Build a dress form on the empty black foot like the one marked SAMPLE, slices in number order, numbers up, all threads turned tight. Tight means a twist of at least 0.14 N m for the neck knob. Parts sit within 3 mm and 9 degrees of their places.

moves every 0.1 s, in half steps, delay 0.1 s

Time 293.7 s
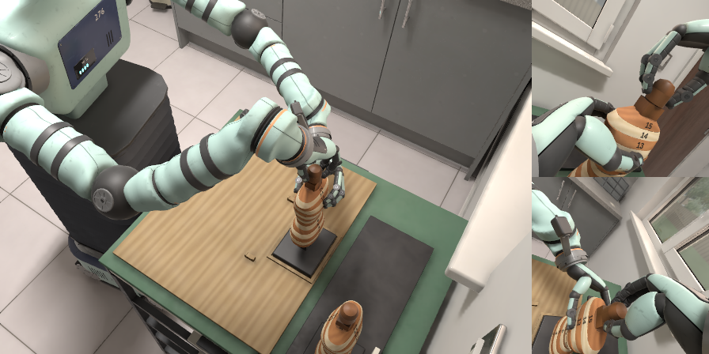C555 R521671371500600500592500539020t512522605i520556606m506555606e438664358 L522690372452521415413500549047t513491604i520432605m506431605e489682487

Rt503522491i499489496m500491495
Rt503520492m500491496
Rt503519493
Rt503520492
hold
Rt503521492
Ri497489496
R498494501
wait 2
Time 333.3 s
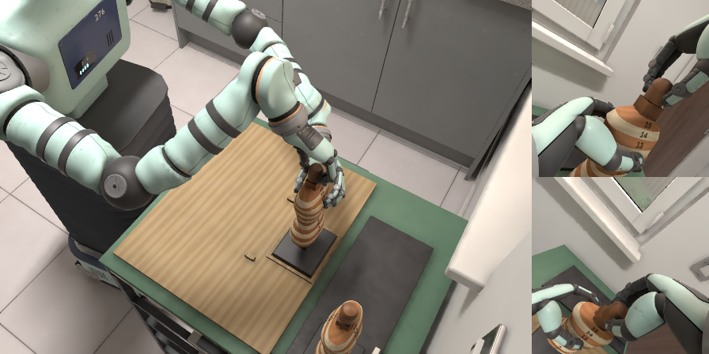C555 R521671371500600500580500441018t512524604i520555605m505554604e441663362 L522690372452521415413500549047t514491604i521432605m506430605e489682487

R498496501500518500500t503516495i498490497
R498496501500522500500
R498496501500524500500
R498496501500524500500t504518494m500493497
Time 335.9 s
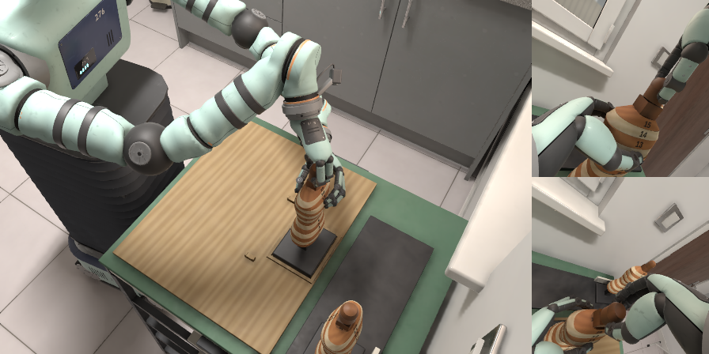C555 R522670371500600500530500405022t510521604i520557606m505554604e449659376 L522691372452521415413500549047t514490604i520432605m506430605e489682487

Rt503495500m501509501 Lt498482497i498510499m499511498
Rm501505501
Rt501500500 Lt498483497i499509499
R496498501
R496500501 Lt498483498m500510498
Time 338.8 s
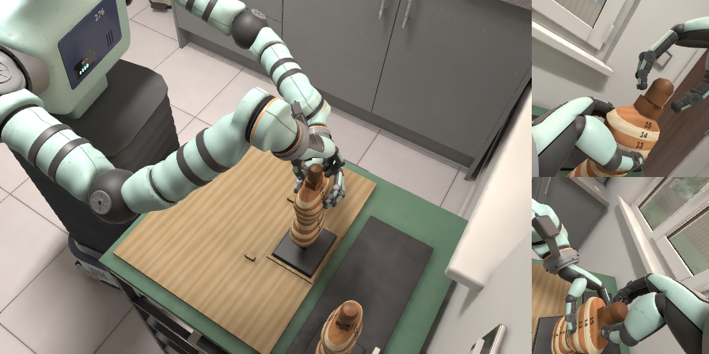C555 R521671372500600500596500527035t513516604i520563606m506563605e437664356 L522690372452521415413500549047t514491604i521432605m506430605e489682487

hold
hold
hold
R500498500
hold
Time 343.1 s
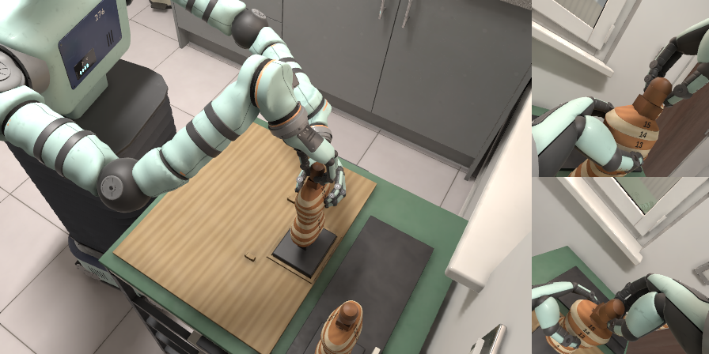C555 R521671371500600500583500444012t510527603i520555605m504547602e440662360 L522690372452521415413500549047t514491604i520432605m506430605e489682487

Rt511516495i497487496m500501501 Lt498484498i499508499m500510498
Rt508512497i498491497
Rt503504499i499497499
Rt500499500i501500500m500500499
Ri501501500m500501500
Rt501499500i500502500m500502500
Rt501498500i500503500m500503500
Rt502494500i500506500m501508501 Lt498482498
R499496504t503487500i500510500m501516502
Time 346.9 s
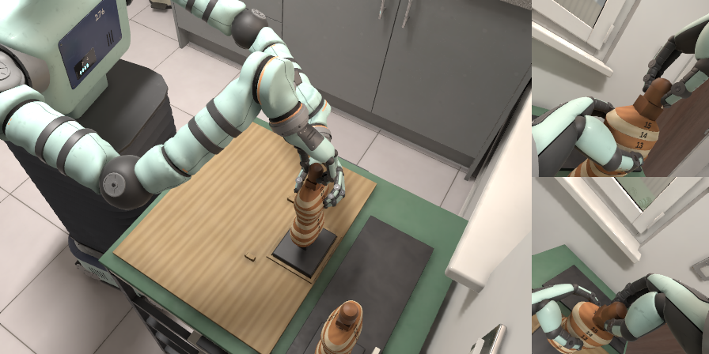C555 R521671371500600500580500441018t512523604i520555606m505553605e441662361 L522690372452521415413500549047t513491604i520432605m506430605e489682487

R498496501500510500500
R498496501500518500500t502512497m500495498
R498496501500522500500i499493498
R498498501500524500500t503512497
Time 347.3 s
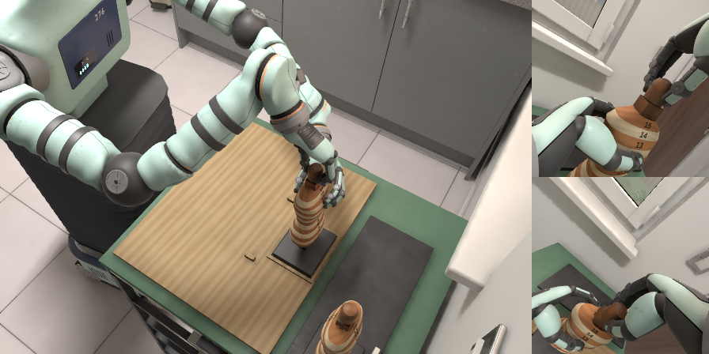C555 R522671371500600500574500433018t511523605i520554606m505553605e442661362 L522690372452521415413500549047t513491604i521432605m506430605e489682487

R498498501500524500500t504513497
R496496501500524500500t505515496i499492498m500493498
R496496501498524500500t506517495i499491497m500492497
R498498501498522500500t506518495
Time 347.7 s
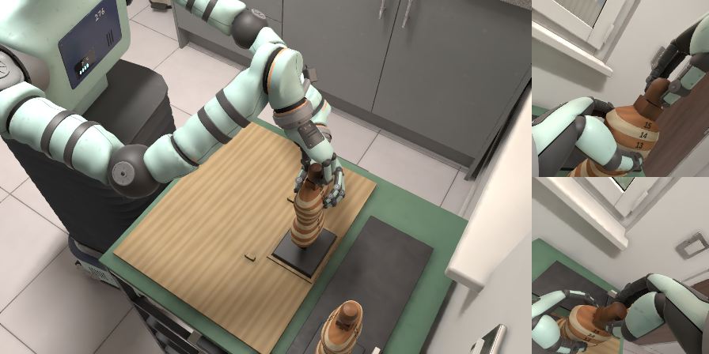C555 R521671371500600500561500421018t510523604i520554606m505553605e444660366 L522690372452521415413500549047t513491604i521432605m506430605e489682487

R498498501500522500500t506517495
R498496501500524500500t507516495m500494497
R498496501500524500500
R498496501500524500500 Lt498482498i498508500m500511498
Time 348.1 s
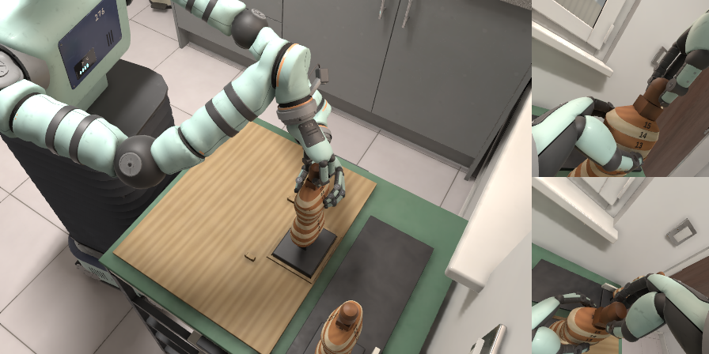C555 R521671371500600500546500411017t509523604i521553605m505552605e446659370 L522690372452521415413500549047t513491604i521432605m506430605e489682487

R498496501500524500500t509515496m500495498
R496496501500522500500t511516495m500494498
R495496503500514500500 Lt498482497i499510499
Lt498481497
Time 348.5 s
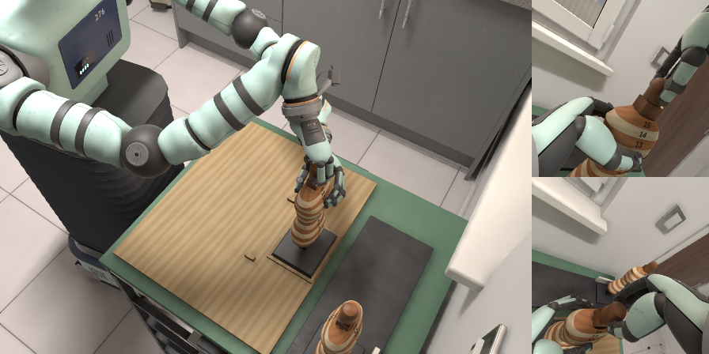C555 R521671371500600500531500405016t508524604i521554605m505551605e448658374 L522690372452521415413500549047t513490604i520431606m506430605e489682487

Li499511498m499513497
Rt511515496i497490497m500496499 Lt498481497i499511499
Rt509511497i498492498m500497499
Rt503504499i500497499m500499499
Rt499500500i501500500m500501500
R498494501t500499500i501501500m500501500
Rt501498500i500502500m500502500
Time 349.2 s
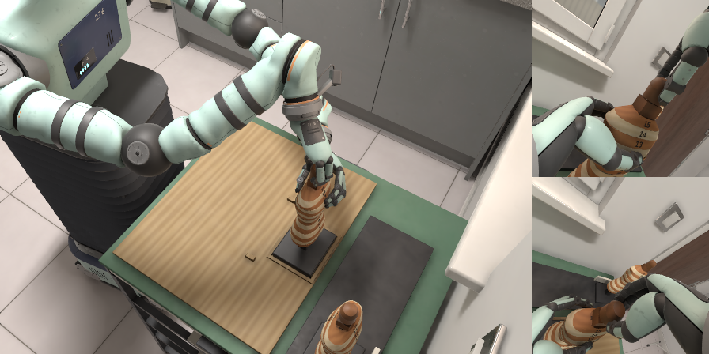C555 R521671371500600500530500405017t508523604i521555606m506551605e448658375 L522690372452521415413500549047t513490604i520432606m506430605e489682487

Rt502498500i500503500m500503500
R495498503t502495500i500506500m500508500
Rt504493500i500506500m500511500
Rt504494500i499505500
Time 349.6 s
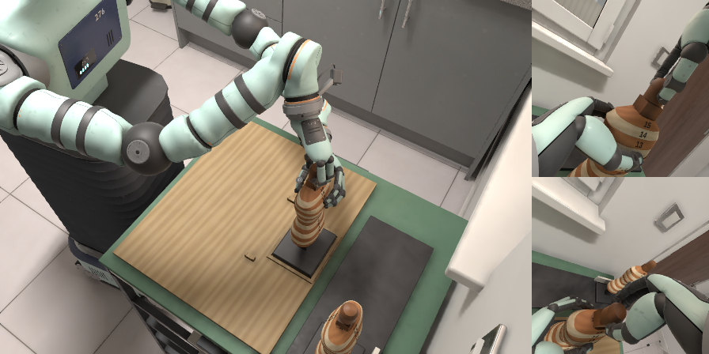C555 R522671371500600500530500405024t509520604i521558606m506555605e449657375 L522690372452521415413500549047t513490604i520432606m506430605e489682487

Rt503498500m500504500 Li499510499m500511498
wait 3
Lt497482497i498509499
hold
hold
R496498501
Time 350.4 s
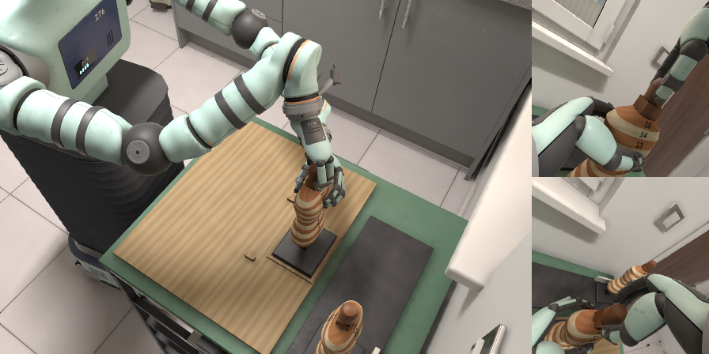C555 R522671371500600500530500405035t512516604i520563606m506563605e449657375 L522690372452521415413500549047t513491604i520432606m506430605e489682487

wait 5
R494496501
hold
R494498501
hold
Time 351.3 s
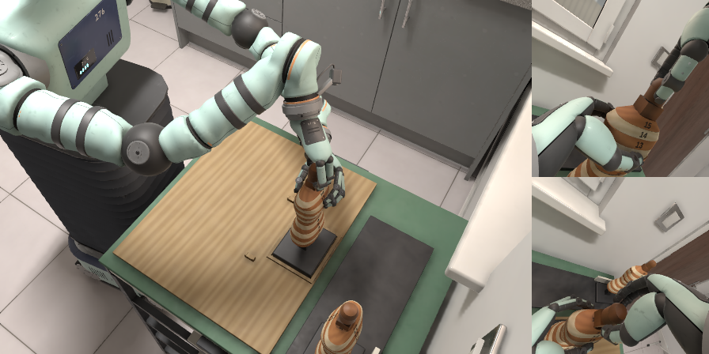C555 R521671371500600500530500405035t512516604i520563606m506563605e449658375 L522690372452521415413500549047t513491604i520432606m506430605e489682487

hold
R496498501500480500500
R496498501500458500500
R494496499500438500500
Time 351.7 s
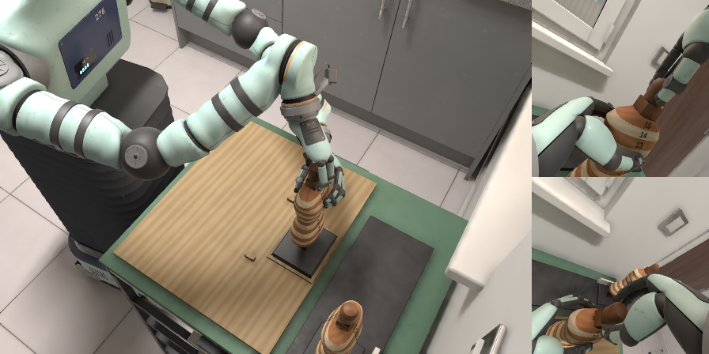C555 R521671372500600500540500409035t512516604i520563606m506563605e448659373 L522690372452521415413500549047t513491604i520432606m506430605e489682487

R496496499500424500500
R496496499502418499500
R498496501502418499500
R498496501500418500500 Lt498481497i499509499
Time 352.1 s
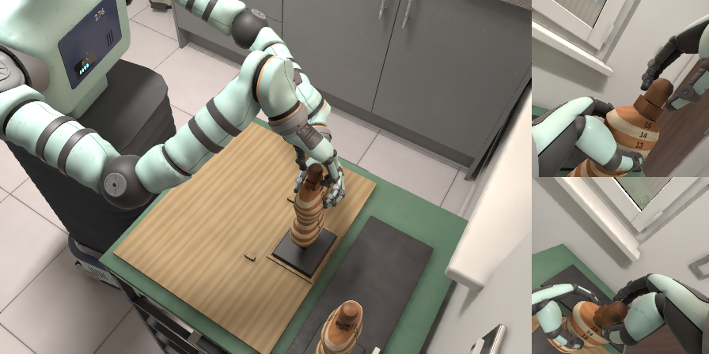C555 R521671372500600500584500445035t512516604i520563606m506563605e441662362 L522690372452521415413500549047t513491604i520432606m506430605e489682487

R498498500500420500500
R498496500502432499500
R498496500502448499500
R498496501502472500500
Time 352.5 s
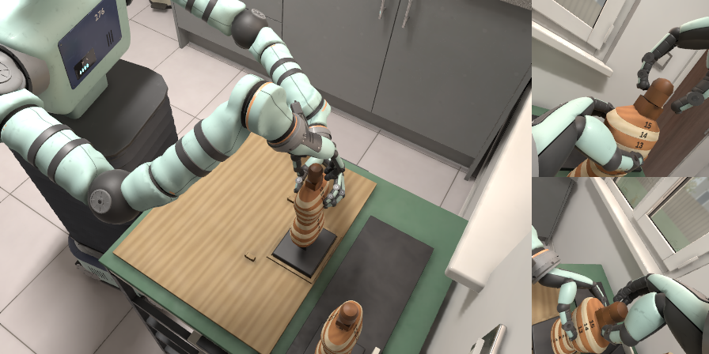C555 R521671371501600499600499498035t512516604i520563606m506563605e437665356 L522690372452521415413500549047t513491604i520432606m506430605e489682487

R500498502
hold
R498496501500500500500
Rt500503500i500496499m500498500
R498498500t500508500i500491499m500492500
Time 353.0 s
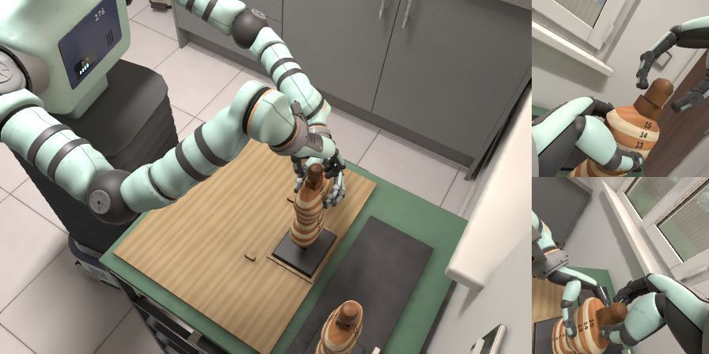C555 R521671372500600500600500506035t512516604i520563606m506563605e437664356 L522690372452521415413500549047t513491604i520432606m506430605e489682487

R500498498500502500500t500504500i500495500m500496500
Rt501509499i500497500m500497499
R498498501500502500500t502518495i499492498m499493497
R498498501t502523492i499489496m499490496
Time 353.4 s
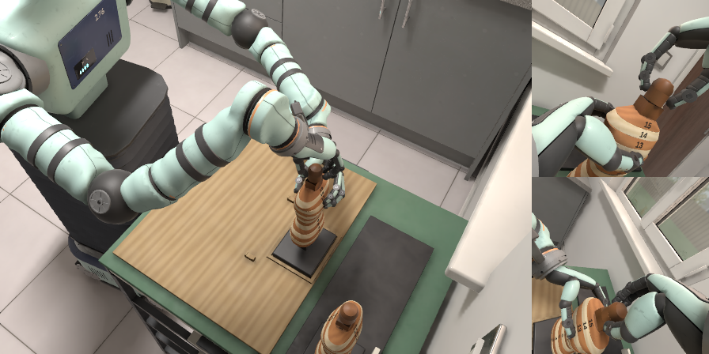C555 R521671371500600500600500505022t513522604i520557605m506558605e437664356 L522690372452521415413500549047t513491604i520432606m506430605e489682487

R498496500500502500500t502520493i498488497
Rt502520493i498487497m500491498
Rt503521492i498487496m500491497
Rt503523492i498486496m500490497
Rt503524490
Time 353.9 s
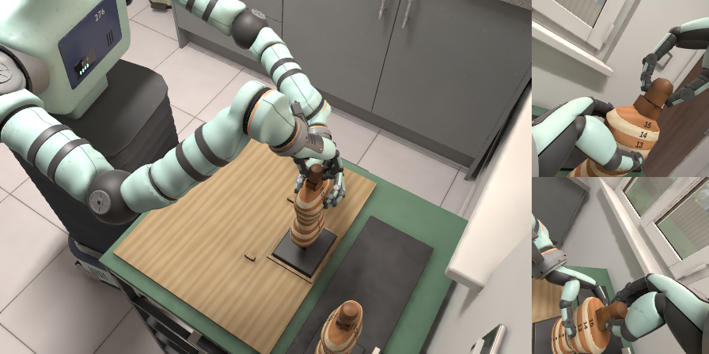C555 R521671371500600500600500504017t512525604i520555605m505555604e437664356 L522690372452521415413500549047t513491604i520432606m506430605e489682486

R498496501m500490496
Ri498486495
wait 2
R500496502
R501496502
Rt503523491i497487496
hold
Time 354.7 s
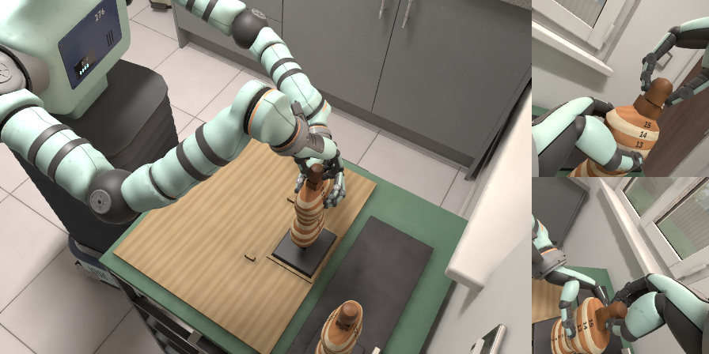C555 R522671371500600500600500504017t512525604i521555605m505555604e437664356 L522690372452521415413500549047t513490604i520432606m506430605e489682487

Rt504525489i497486495m500489495
Rt504527488i497484494m500488495
R498496501500506500500
R498496501500516500500t504527489i497485495
R498496501500522500500
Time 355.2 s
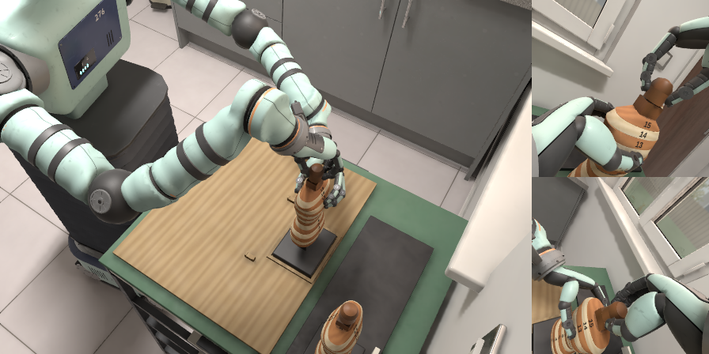C555 R522671371500600500600500500017t512525604i520555605m505555604e437664356 L522691372452521415413500549047t513490604i520432606m506430605e489682487

R498496501500524500500
R498496501500524500500t504520493i498488497m499492497
R500496500500524500500t505518494i499490497m499493497
R500496500500522500500t507521493i499489497m499492497
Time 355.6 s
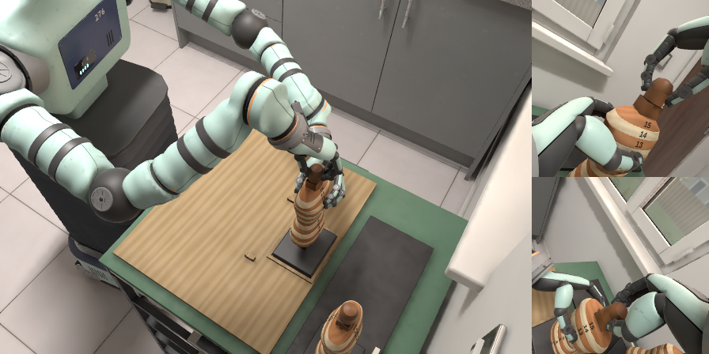C555 R522671371500600500598500482018t510525604i520555605m505555604e437664356 L522690372452521415413500549047t513490604i520432606m506430605e489682487

R498496501498522500500t508523491i498488496m500491496
R498496501498524500500t508525490m500490496
R498496501500524500500
R498496501500524500500t509524490i498487495
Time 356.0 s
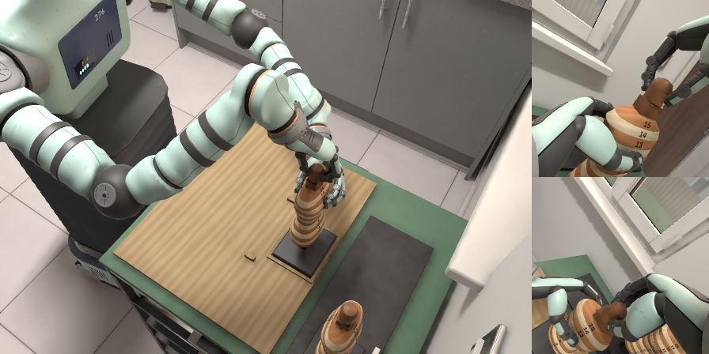C555 R522671371500600500594500465017t509525604i520554605m505554604e438663357 L522690372452521415413500549047t513490604i520432606m506430605e489682487

R500496502500524500500
R500496502500524500500
R498496501500524500500t512524491
R498496501500518500500
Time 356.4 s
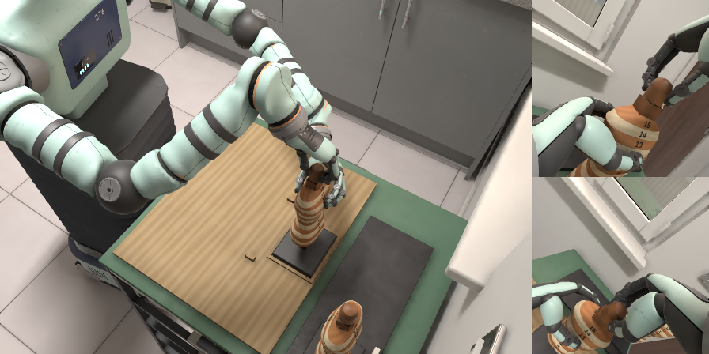C555 R522671371500600500586500449016t507526603i521554605m505553604e440662359 L522690372452521415413500549047t513490604i520432606m506430605e489682487

hold
Rt514523491m499492497
hold
Rt515522492i497488496m499493497
Rt508511497i498494498m500497498
R498494501500502500500t499500500i500499500m501500500
Rt500499500i500501500m501502500
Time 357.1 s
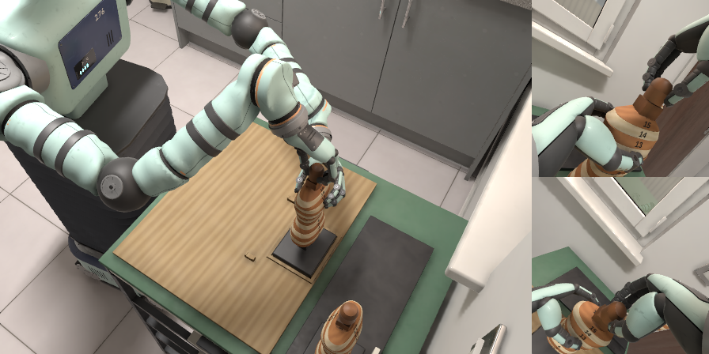C555 R522671371500600500583500445015t507525603i521554605m504552604e440662360 L522690372452521415413500549047t513490604i520432606m506430605e489682487

Rt500499500i500501500m500502500
Rt501498500i500502500m500503500
Rt501498500i500503500m500503500
Rt504492500i499507500m500508501
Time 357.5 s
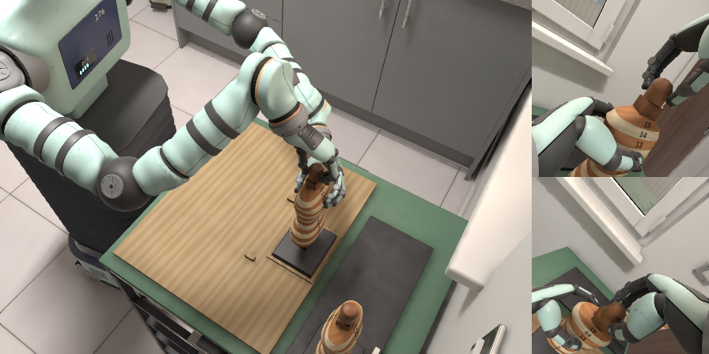C555 R522670371500600500583500444021t506522604i522557605m505555604e441662360 L522690372452521415413500549047t513490604i520432606m506430605e489682487

Rt506492501i499505500m500506501
Rt506494501i499504500
Rt503498501
Rm500501500
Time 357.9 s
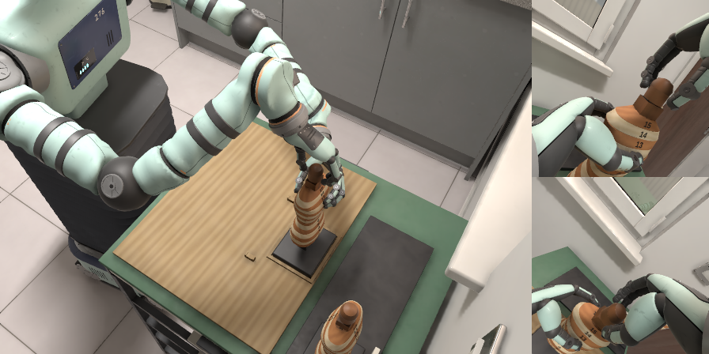C555 R522670371500600500583500444034t512515604i521562605m505562605e441662360 L522690372452521415413500549047t513490604i520432606m506430605e489682487

R498498501
Rt501501500
hold
hold
hold
R498498500
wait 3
Rt500506500i500494500m500495500
R496498501500502500500t500512500i500489500m500490500 Lt499482498i499509499m499511498
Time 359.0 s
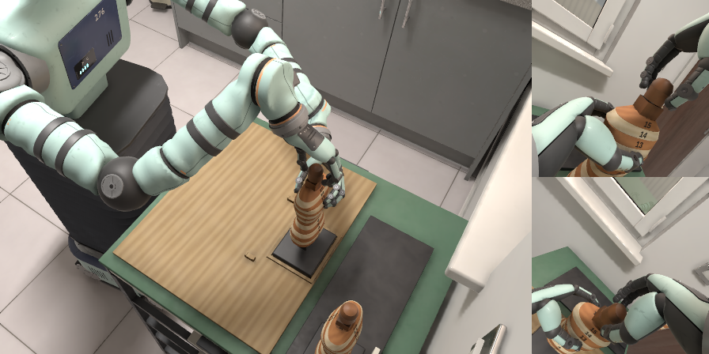C555 R522671371500600500583500444034t513516605i520563605m505562605e441662360 L522690372452521415413500549047t513490604i520432606m506430605e489682487

Rt500506499i499498500m500498500
R498496501500502500500t501516496i499493498m500493498
Rt503525490i498488496m500490496
R498496501500502500500t504531486i498484494m499486494
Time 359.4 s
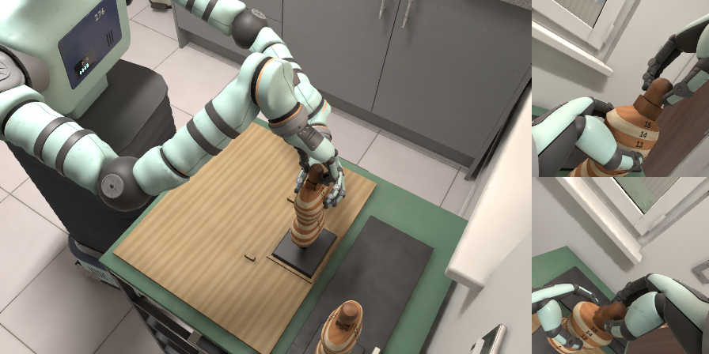C555 R522671371500600500582500443020t513524604i520557605m505556604e441662360 L522691372452521415413500549047t514490605i520432606m506430605e489682486

Rt503527488i498486495m499489495 Lt498481497i499510499m499512498
Rt502521492i498488497m500491497
Rt503522491m500490496
Rt503521492m500491497
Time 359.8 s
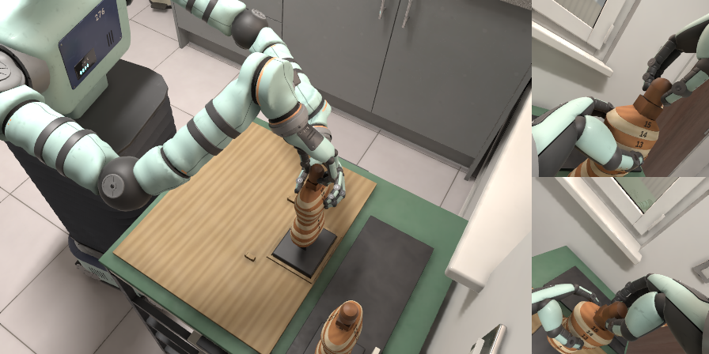C555 R521671371500600500582500442017t512525604i521556605m505555604e441662361 L522690372452521415413500549047t514490605i520432606m506430605e489682486

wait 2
R498496501500512500500
R498496501500522500500
R498496501500522500500t504520492i498489496
R498496501500522500500t505523491i498487496m500490496
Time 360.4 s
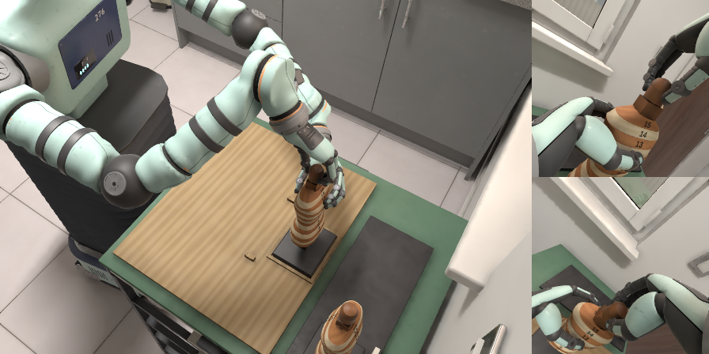C555 R522671371500600500576500436017t511525604i521555605m505555605e442661362 L522690372452521415413500549047t514490605i520432606m506430605e489682486

R498496500500524502500t506526489i497486495m500488495
R498494501498524501500t507529487i497485494m500487494
R498496501498524500500
R498496501500524500500t509529487i498486495
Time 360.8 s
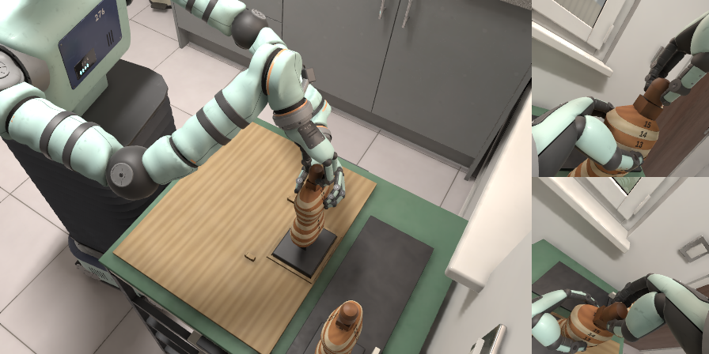C555 R522671371500600500564500423017t509525604i520554605m505555605e444660365 L522690372452521415413500549047t514490605i520432606m506430606e489682486

R496494501500524500500
R496494501500524500500
R498496501500524500500t512528488i497488496
R498496501500522500500
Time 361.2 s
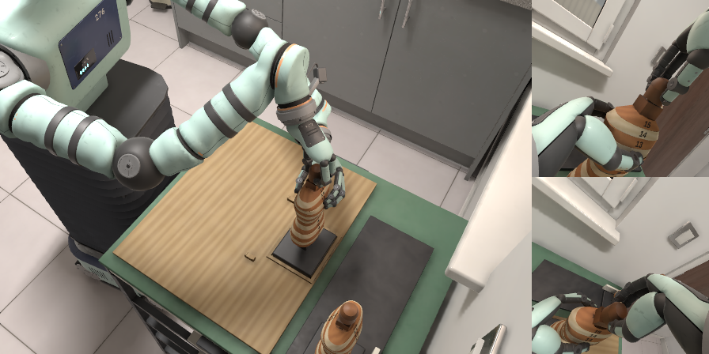C555 R522671371500600500549500413016t507525603i521554605m505554604e446659369 L522690372452521415413500549047t514490605i520432606m506430606e489682487

R496496501500522500500t513527489m499489495
R496496501500522500500t514526489
R498494501500514500500t515526489m500491496
R496496501500506500500
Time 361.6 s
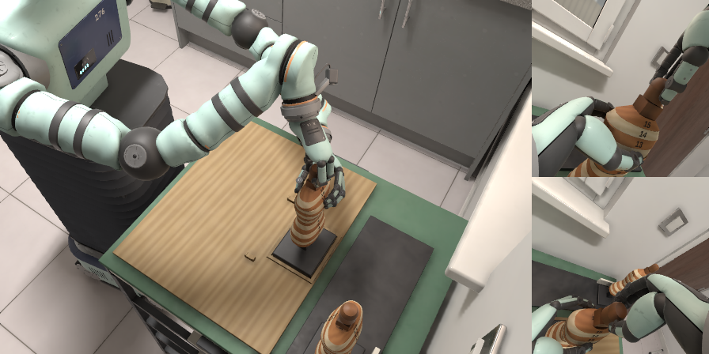C555 R522671371500600500534500406015t506526603i520554605m504553604e448658374 L522690372452521415413500549047t514490605i520432606m506430606e489682486

R495496503t513524490m500495498
hold
Rt510518494i499490497m500497499
Rt503506499i500496499m501500500 Lt497482497i499512499m500514497
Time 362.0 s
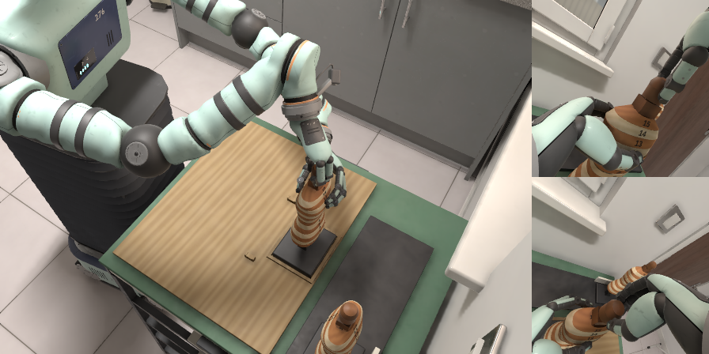C555 R521671371500600500532500405013t510526604i519555605m505549603e448657374 L523690372452521415413500549047t514489604i520431606m506429606e489682487

R498494501t500499500i499500500m501502501
Rt500498500i499501500m500503501
Rt500498500i499502500m500504501
Rt501499500i500503500m500504500
Rt502495500i500506500m500507500
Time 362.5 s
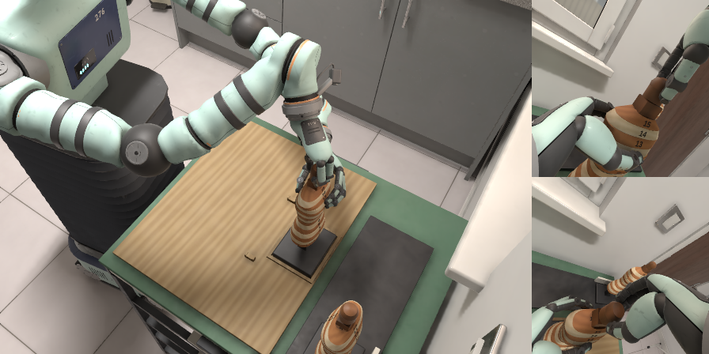C555 R522670371500600500531500405020t508522604i519556605m505552604e448657374 L522690372452521415413500549047t514490604i521431606m506429606e489682487

Rt504493500i501506500m500510501
Rt504493500i501504500m500510501 Li499510499m499512498
Rt503497500m500505501
Rm500501501 Lt497482497i499509499m499511498
